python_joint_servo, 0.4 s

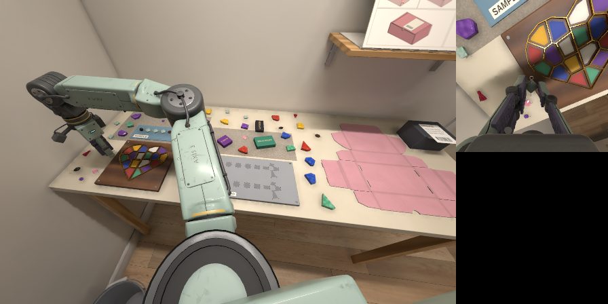R joints 2 104 -92 76 -77 92 -59, 717 355 843, 1 0 -100, -74 -67 -1, 22. Torso joints 564. Base. Head -11 49. Camera 233 -15 1292, 65 -13 -75, -20 -98 0
arm.servo_j([0.042, 1.816, -1.601, 1.320, -1.339, 1.598, -1.024])
arm.gripper.move(0.022)
torso.move(0.564)
base.move(0.000, 0.000, 0.000)
head.move(-0.198, 0.847)

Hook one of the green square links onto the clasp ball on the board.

arm.servo_j([0.384, 1.860, -1.542, 1.742, -1.280, 1.552, -0.675])
arm.gripper.move(0.019)
